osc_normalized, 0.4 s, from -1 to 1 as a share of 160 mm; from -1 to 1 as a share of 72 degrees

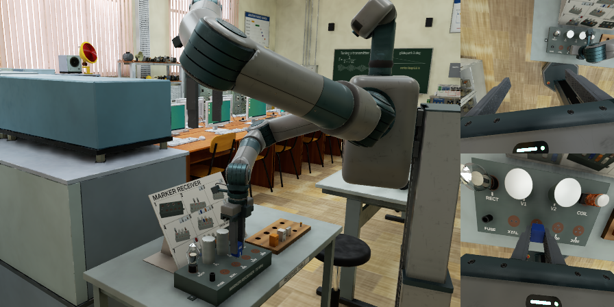R 453 54 116, 0 -1 -100, -23 -97 1, 27. L 455 302 579, 0 0 -100, 0 -100 0, 128. Base. Camera 28 1200 709, 36 -91 -21, -93 -37 2

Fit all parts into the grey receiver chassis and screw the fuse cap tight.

[0.002, 0.002, -0.011, 0.000, 0.000, 0.000, 0.76, -0.001, -0.003, 0.001, 0.000, 0.000, 0.000, -1.00, 0.000, 0.000, 0.000]
